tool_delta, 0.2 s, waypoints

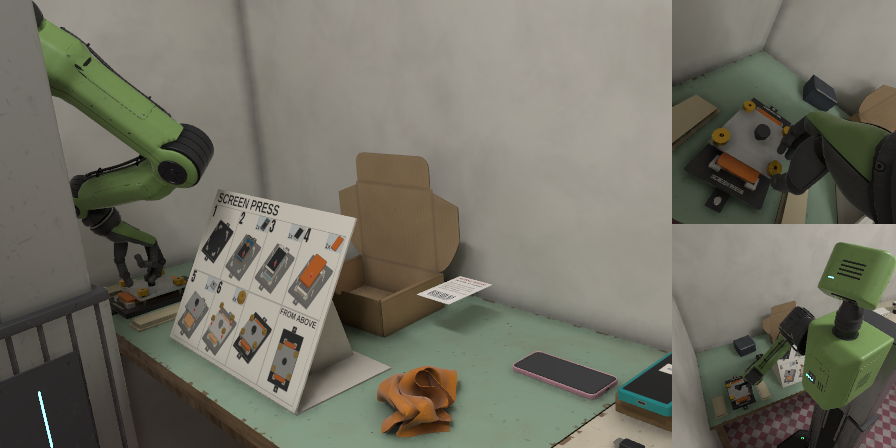R -468 454 1404, -4 100 -5, 80 6 60, 30, tips 15 24 125, 23 70 125, 6 69 126, -10 40 66. Base. Camera 528, -3 26 97, 99 10 0

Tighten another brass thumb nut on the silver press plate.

R500501522503499501501t500499500m500500500r500500500 B500500500
